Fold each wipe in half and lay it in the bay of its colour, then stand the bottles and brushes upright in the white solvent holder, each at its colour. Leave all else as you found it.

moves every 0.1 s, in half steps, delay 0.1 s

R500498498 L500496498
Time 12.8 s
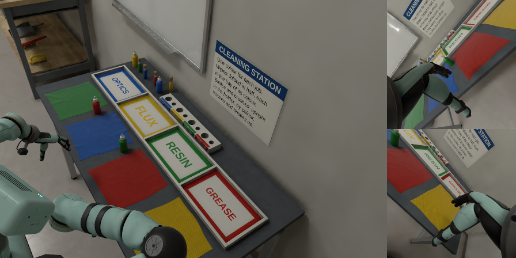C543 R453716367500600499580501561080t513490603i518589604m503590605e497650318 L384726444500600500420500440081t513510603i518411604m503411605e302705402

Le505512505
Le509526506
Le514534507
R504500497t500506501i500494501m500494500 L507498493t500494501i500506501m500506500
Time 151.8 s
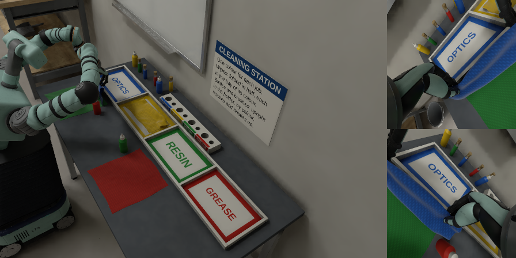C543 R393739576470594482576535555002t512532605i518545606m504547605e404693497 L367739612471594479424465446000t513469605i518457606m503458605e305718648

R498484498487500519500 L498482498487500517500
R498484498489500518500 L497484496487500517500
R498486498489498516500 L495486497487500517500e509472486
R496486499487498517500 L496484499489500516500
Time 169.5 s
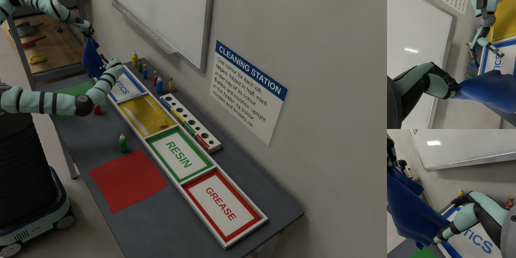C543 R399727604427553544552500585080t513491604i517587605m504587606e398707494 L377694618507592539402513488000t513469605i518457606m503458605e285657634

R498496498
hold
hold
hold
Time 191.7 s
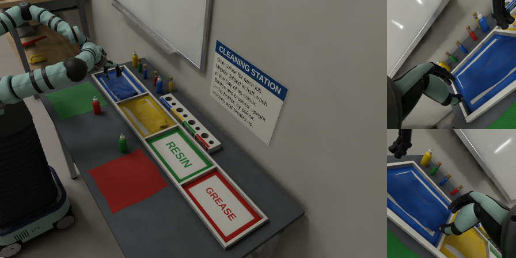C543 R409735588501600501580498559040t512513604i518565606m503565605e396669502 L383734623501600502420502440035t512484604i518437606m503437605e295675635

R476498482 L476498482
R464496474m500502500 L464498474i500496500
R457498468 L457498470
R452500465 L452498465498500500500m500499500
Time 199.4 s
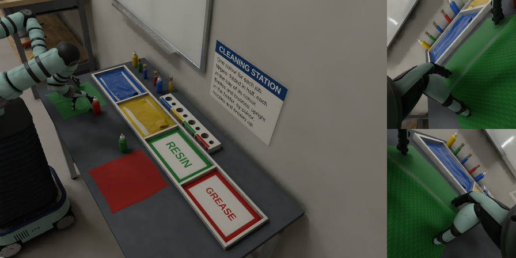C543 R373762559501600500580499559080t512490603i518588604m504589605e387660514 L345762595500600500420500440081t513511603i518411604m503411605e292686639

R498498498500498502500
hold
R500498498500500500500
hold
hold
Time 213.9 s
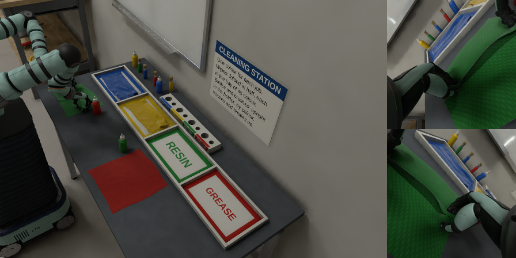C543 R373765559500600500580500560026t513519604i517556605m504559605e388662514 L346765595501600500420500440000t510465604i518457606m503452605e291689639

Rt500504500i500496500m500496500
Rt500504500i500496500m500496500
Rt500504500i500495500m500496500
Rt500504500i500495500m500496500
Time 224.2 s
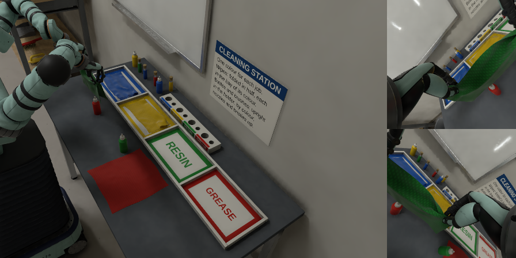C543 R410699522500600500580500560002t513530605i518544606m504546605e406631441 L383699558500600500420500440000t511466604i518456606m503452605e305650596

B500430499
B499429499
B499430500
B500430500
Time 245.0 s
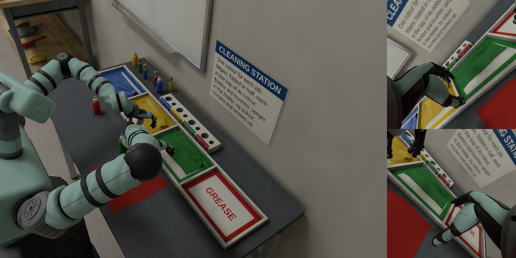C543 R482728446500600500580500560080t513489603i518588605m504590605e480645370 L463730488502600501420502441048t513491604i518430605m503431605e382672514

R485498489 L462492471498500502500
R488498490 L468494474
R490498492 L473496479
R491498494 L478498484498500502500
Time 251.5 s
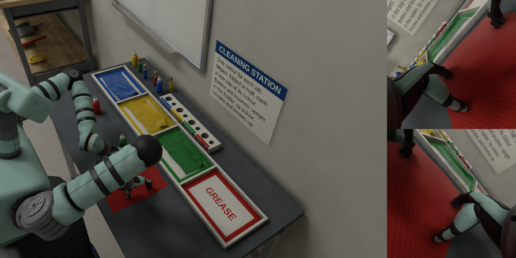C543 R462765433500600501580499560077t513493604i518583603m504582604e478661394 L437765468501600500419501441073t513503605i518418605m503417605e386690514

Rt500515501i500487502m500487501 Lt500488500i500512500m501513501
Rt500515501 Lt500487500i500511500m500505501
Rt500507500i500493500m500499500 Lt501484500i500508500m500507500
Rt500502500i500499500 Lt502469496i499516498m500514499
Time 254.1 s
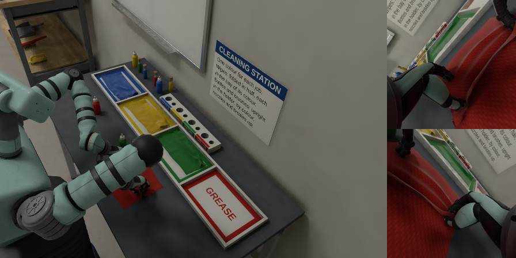C543 R462765433500600500580500560002t513533602i517545603m504551603e478661394 L437764468500600500419500441058t513497604i518429605m503425605e386689514

L498482498t500496500
Rt505530482i499478488m500493497 L498482498500498502500
R500500498t504531481i498477487 L500482498
Rm500492497 L497482496
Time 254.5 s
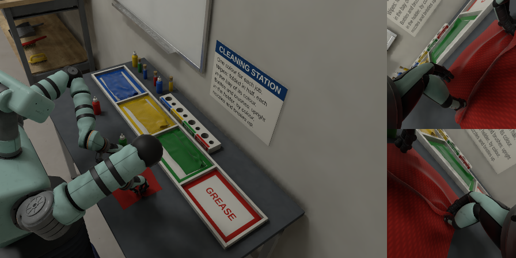C543 R462765433500600500580500560000t513534602i517545604m504548602e478661394 L436761468500600500420500440054t513495604i518428605m503428606e385687514

Ri498476487 L493484493
L488488492
Rt504531482i498477488 L488490490
Rt504529484i498479489m501494497 L488492490
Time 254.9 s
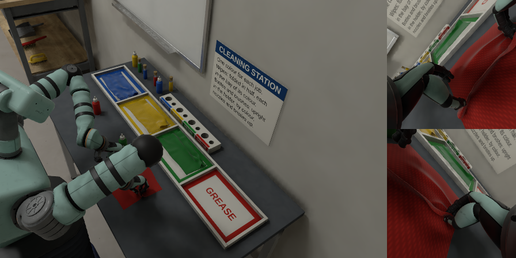C543 R462765433500600500580500560000t513533603i518544604m503548603e478661394 L435758467500600500420500440054t513494604i518428605m503428606e385685514

Rt503527486i498480490m501495498 L488494490
Rt503525488i498482491 L490496492
Rt502523489i498483492m500496498 L493496493
Rt502521491i498485493m500496499 L495496495
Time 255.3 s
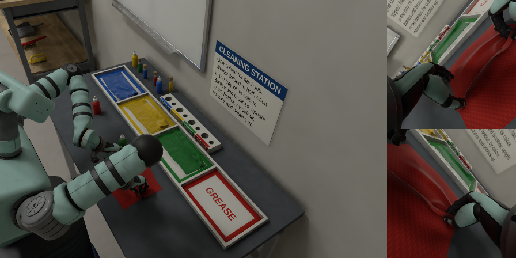C543 R462765434500600500580500560000t514533603i518544605m504547603e478661394 L433757465500600500420500440054t513494604i518428605m503428606e386684514

Rt501519492i498486494m500497499
Rt501518493i498488495m500498499
Rt501516494m500498499
Rt501514495i499490496m500499500
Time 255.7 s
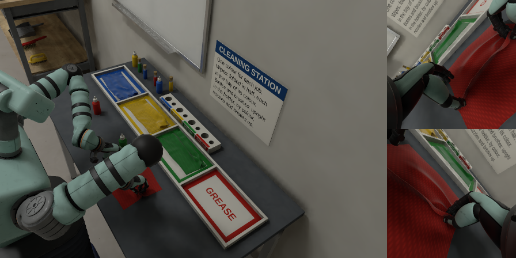C543 R462765434500600500580500560001t513532604i517544605m503547604e478661394 L432757465500600500420500440054t513494604i518428605m503428606e386684514

Rt500512496i497491497
Rt500511496i498492497m500499500
Rt501510497i499492497
Rt501507498i499495498m501500500 L500498498i500499500
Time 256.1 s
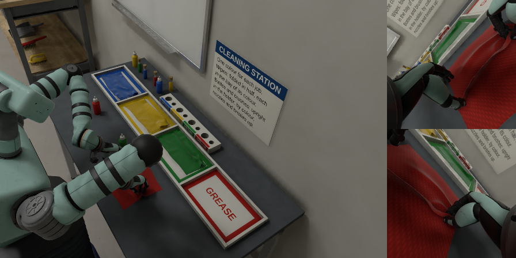C543 R462765434500600500580500560001t513532604i518543605m503548604e478661394 L432757465500600500420500440054t513494604i518428605m503428606e386684514

Rt500506498m500501500 L502502498498500500500
Rt500504499i500496499 L504506499498500502500
Ri500497499 L504510501498500502500
Ri500496499 L504514501496500503500
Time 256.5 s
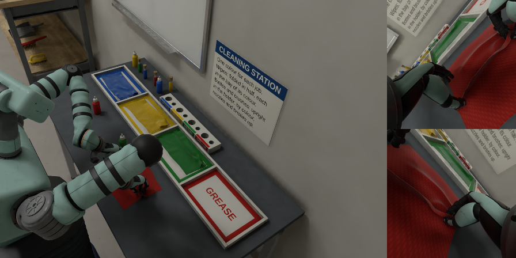C543 R462765434500600500580500560002t513532604i518543606m503549604e478661394 L433758465499600499420499440054t513494604i518428605m503428606e386685514

L504514501
Ri500497499 L502514500500500502500
Rt500503499m500500501 L502514500
L502512500
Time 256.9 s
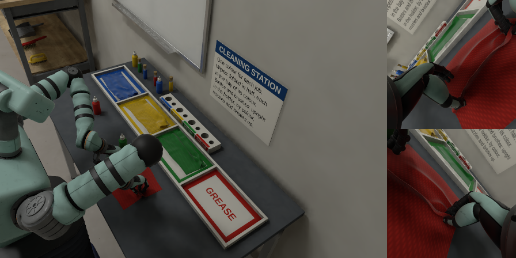C543 R462765434500600500580500560002t513532605i518543606m503549604e478661394 L433762466497600498420496440054t513494604i518428605m503428606e386687514

Rt500502499i499498499 L500510498
Rm500501500 L500508498
Rt500502500 L500504498
Rt500503499i500497499 L500502498
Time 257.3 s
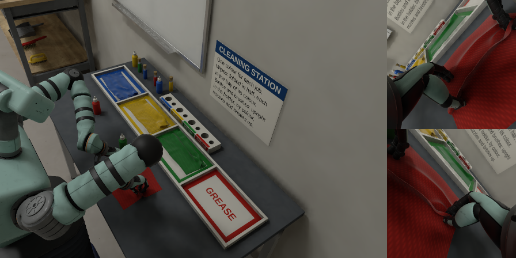C543 R462765434500600500580500560002t513531604i518543606m503549605e478661394 L434764466497600498420497440054t513494604i518428605m503428605e386690514

Rt501507498i500495498m500498499 Lm500499500
L498502498
hold
Ri499494498
Lt500495500i500505500m500504500
L498502498t500489500i500511500m500510500
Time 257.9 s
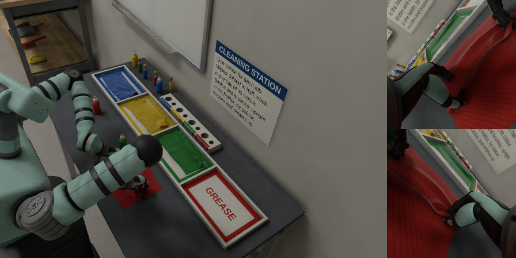C543 R462765434500600501580500560002t513532604i518543606m503549604e478661394 L434765466498600499420497440054t513494604i518428605m503428605e386690514

Ri499495498 L497502496t500487500i500513500m500512500
Rt500506498m501500500 L495502495t500489500i500506500m500512500
L493502493t500498500i500503500m501500500
Rt501505499i500496499 L493502493t501484496i499515498m500503499
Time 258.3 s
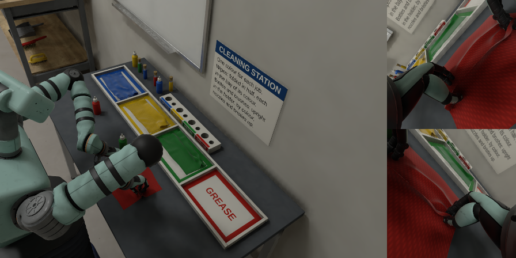C543 R462765434500600500580500560002t513532604i518543606m503549604e478661394 L434765466498600499420498440033t513481604i518431605m503440605e386690514

Rt501506498i500495498 Lt503471489i499527494m500508497
L495502495t504467484i499531491m500512496
Rt500505498i499496498 L495500495t503476488i499522492m500512497
Rt500506499 L495498495t501487494i500513495m500509498
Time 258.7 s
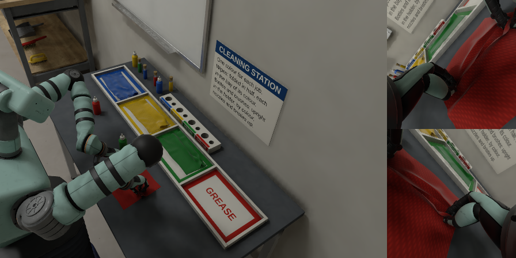C543 R462765434500600500580500560002t513532604i518543605m504549605e478661394 L433765465497600498420497440000t515456596i517452601m504448602e386690514

Rt501508498i499494498m500499500 L495498497t498522509i501491505m500494504
Rt501510497i499492497m500498499 Li501491504
Rt501508497i499493497 L497498496
Rt501506498i499494498m500499500 L500500498i500492502
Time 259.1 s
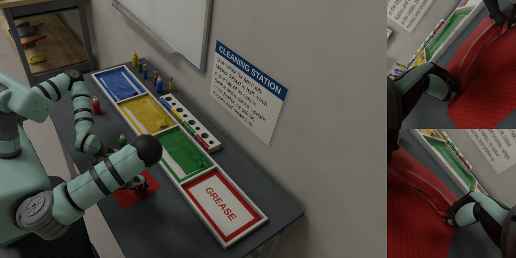C543 R462765434500600501580500560001t513532604i518544606m504549605e478661394 L432765465497600498420497440011t513472604i518449604m504446604e386690514

Rt501505498i500495498 Lt500506501i500492501m500497501
R500498498500500500500t501505499 L500498498t500506500m500497501
Lt500507500i501492501
Ri499496499 Lt500506501m500497501
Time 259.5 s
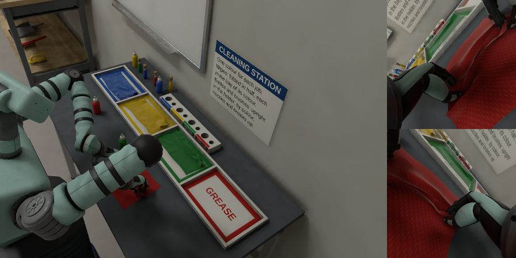C543 R462765434500600501580500560002t513532604i519543605m504549605e478661394 L432765464497600498420496440020t513477604i517444605m504444605e386690514

hold
Li500496501
Rt500504499 L500500500t500502501i500498501
Lt500501500
R500498498t500503499i500497499 Lt500505500i500495501m500495501
R500492498 L500494500502500498500t500511499i500488500m500489500
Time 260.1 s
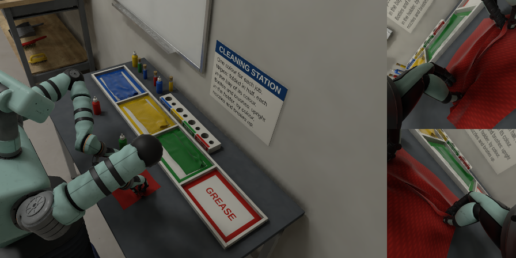C543 R462765434500600501580500560002t512532605i518543606m504549605e478661394 L432764465497600498420496440025t513480605i518442606m504443605e386690514

R500486498 L500488500t500519499i500481499m500481499
R500478498t500503499 L498480498502500498500i500487499m500487499
R500470498t500502499 L497472496503500495500t500506500i500497499m500495499
R498466498i499498499 L497468496t500499500m500501500
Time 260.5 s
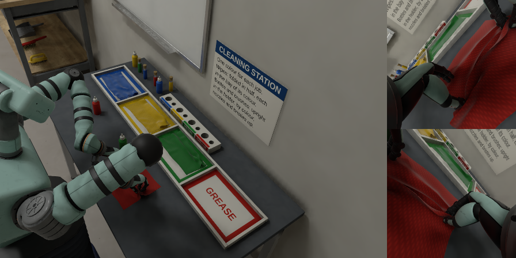C543 R462762433500600500580500560002t512532605i518543606m504549605e478658393 L432762465498600499420498440057t513495604i518425605m504426605e386689514

R498466498 L500468498t500497500i500503500
R500464498m499500500 L502470500
R502464498 L502470502m500501500
R500466498 L505468503
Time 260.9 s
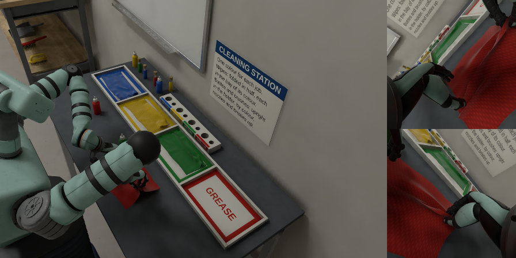C543 R462755433500600501580500560002t512531604i518543606m504549605e477652389 L432756465500600500420500440054t512494604i518428605m504427605e386684514

R497466496 L507468505
R499468496 L507474505
R500474498 L505478505
R500480498 L505482503
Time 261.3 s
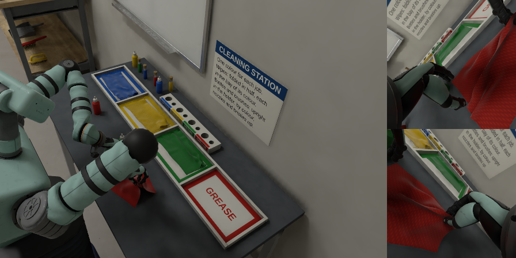C543 R463748433500600501580500560002t512531604i517543606m503549605e476646385 L434750466500600500420500440054t512494604i518428605m504428605e384679514

R500484498 L504486501
hold
hold
hold
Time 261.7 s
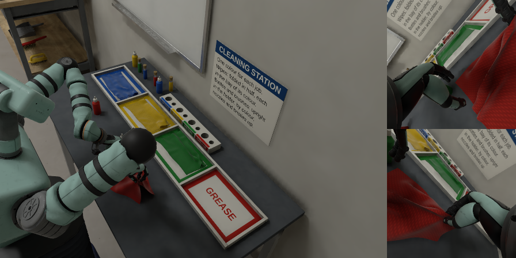C543 R463745433500600501580500560002t512531604i517543606m503549605e475644383 L435747467500600500420500440053t512494604i518428605m504428605e383677515

hold
hold
R500498500
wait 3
R497496496 L497498496497500496500t500494500i500505500m500505500
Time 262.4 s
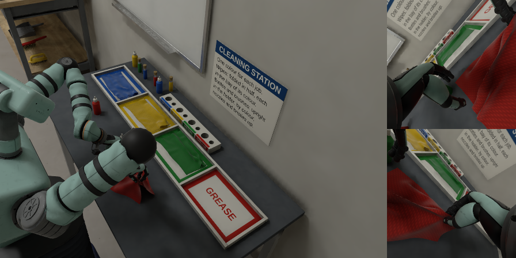C543 R463745433500600500580500560002t512531604i517543606m503549605e475644383 L435747467500600500420500440053t512494604i518428605m504428605e383677515

R495494495 L497500495495498495500
R493492495 L497504495493498493500t500494500i500505500m500505500
R493490493 L496506493490496492500t500495500m500501500
R491488494 L496506491488496490500t501483498i499511499m500505499
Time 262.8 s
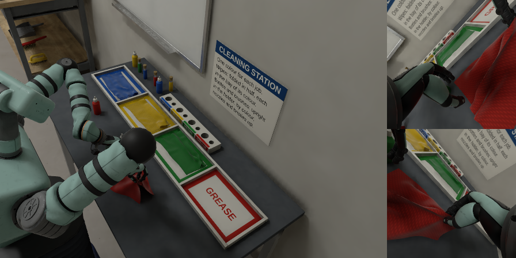C543 R462744433500600501580500560002t512531604i517543606m503549605e475643382 L435748466503600496420500440043t513489604i518433605m504433605e382679516

R491488494 L496506491487496488500t500496500i500503500m500502500
R490488492 L494506491487496488500t500504500i500498500
R490488492 L494506491488496490500t500508501
R491490494 L496506491488496490500m500499500
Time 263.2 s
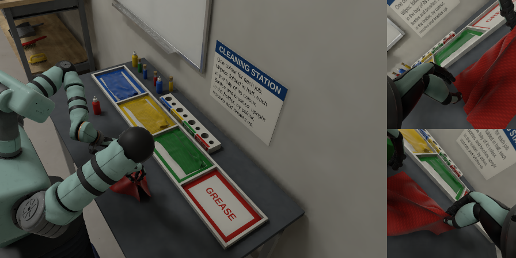C543 R460742431500600500580500560002t512531604i517543606m503549605e474642381 L434750464512598487422501437033t513482604i518437605m504435605e378684518

R491490494 L496508489488496490500i500499500
R493490493 L496506491488496490500
R495490493 L496504493490498492500
R495492495 L496504493493498493500
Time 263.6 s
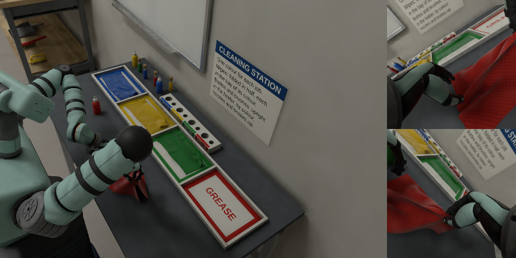C543 R459740430500600501580500560002t512531604i517543606m503549605e473640381 L434752462519596478425500434040t513487604i518435605m504434605e375689519

R495494495 L499502494495498495500
hold
hold
hold
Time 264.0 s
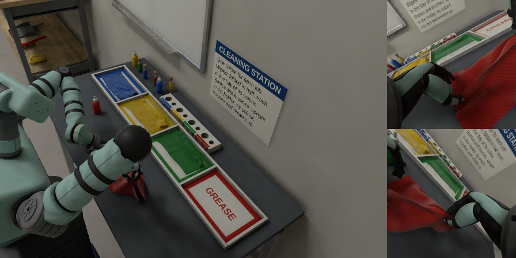C543 R458740430500600501580500560002t512531604i517543606m503549605e473639380 L434753461523594475425500434040t513487604i518435605m504434605e374691520

hold
L501502496500498500500t500499500i500501500m500501500e508498498
L505506495500496500500
L509512494500496500500
L509518492500494500500
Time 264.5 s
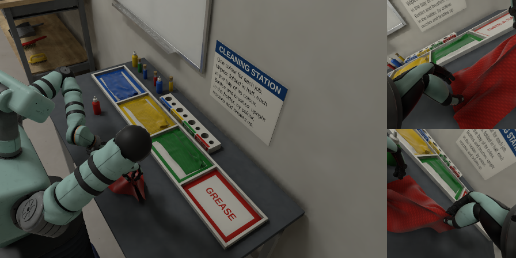C543 R458740430500600500580500560002t512531604i517543606m503549605e473640380 L435754461523594475427500432038t513486604i518435605m504435605e375692519

L509520492
L507520493500496500500e507534495
L503520493e499538496
L501518494e495534497
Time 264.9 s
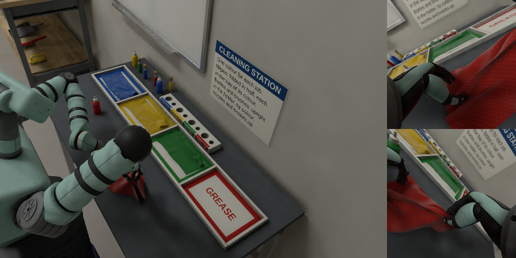C543 R458740429500600500580500560002t512531604i517543606m503549605e473640380 L437759459524594476429500430038t513486604i518435605m504435605e378697518

L501514496e493530497
L499512496e491528498
L500510498e492524500
L500506498e492520500
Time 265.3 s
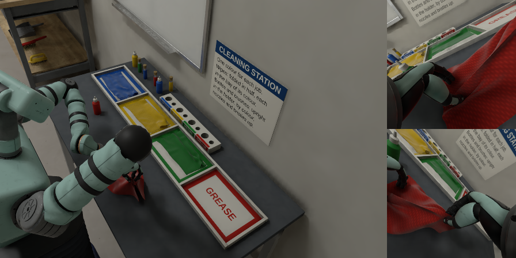C543 R458740430500600500580500560002t512531604i517543606m503549605e473639380 L437763459524594476429500430038t513486604i518435605m504435605e377704517

L500502498e494514499
Le498504500
hold
hold
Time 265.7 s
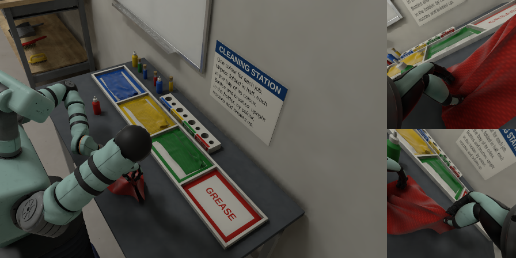C543 R458740429500600500580500560002t512531604i517543606m503549605e473640380 L437764459524594476429500430038t513486604i518435605m504435605e376707517

hold
L497498496t500495500i500505500m500504500
hold
L495498495i500505500m500504500
L495498495t499496500i500504500m500504500
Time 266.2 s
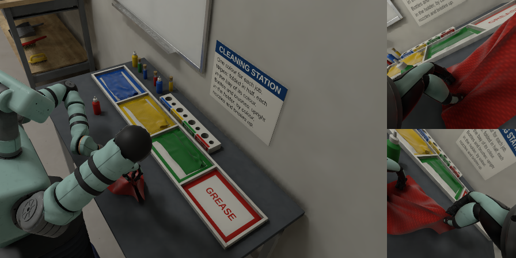C543 R458740430500600500580500560002t512531604i517543606m503549605e473640380 L437764458524594476429500430031t513482604i518440605m504438605e376707517

L495496495t499496500i500504500m500504500
L495496495t499496500i500504500m500505500e494514499
L497498495t500496500i500505500m500505500e489522498
L497498495t500496500i500505500m500505500e491518498
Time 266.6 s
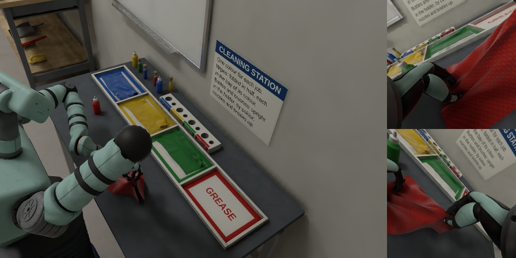C543 R458740429500600500580500560002t512531604i517543606m503549605e473640380 L436764458524594476429500430022t513478605i518445605m504443605e375709517

L495498495t500496500i500505500m500505500
L495498495t500495500i500505500m500505500
Lt500495500i500505500m500505500
L497498496t500495500m500505500
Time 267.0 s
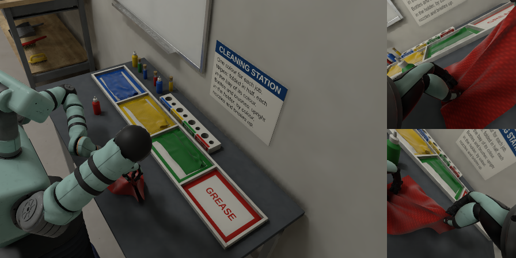C543 R458740430500600500580500560002t512531604i517543606m503549605e473640380 L436764457524594476429500430011t513473605i518451605m504448605e374711516

L495498497t500494498i500504499m500502499
L497498496t502479491i499514494m500508496
Lt504469483i498521489m500512494
Li498520489
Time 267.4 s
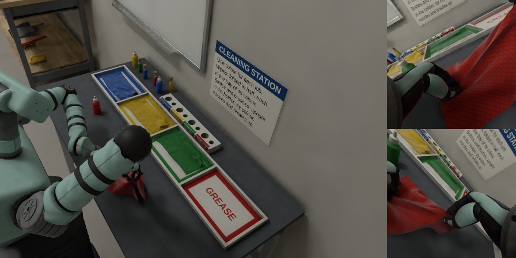C543 R458740430500600500580500560002t512531604i517543606m503549605e473640380 L436764457524594476429500430000t513466603i518455605m504453604e374712516

Li498519490
Lt503475487i498518491m501507497
Lt503478489i498516492
Lt502482492i498514494m501505498
